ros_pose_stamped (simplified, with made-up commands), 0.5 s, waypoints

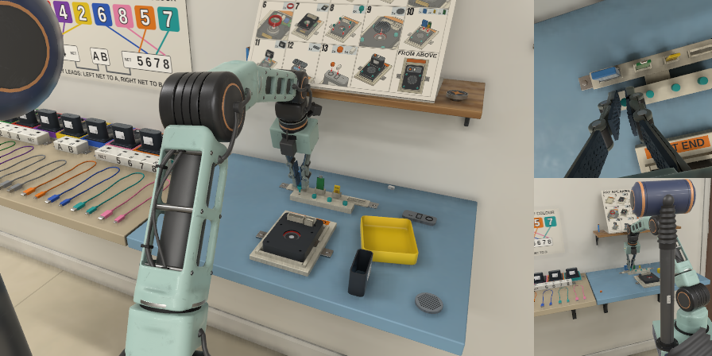R 640 226 56, 32 9 -94, 24 -97 -1, 10. Base. Camera -148 -317 578, 68 56 -48, 63 -77 -1
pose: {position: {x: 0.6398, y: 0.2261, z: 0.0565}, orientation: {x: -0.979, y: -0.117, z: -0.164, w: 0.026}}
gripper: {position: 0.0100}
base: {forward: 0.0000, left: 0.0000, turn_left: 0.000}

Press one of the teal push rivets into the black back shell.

pose: {position: {x: 0.5579, y: 0.1933, z: 0.0948}, orientation: {x: -0.978, y: -0.121, z: -0.165, w: 0.027}}
gripper: {position: 0.0000}
base: {forward: 0.0000, left: -0.0001, turn_left: 0.000}
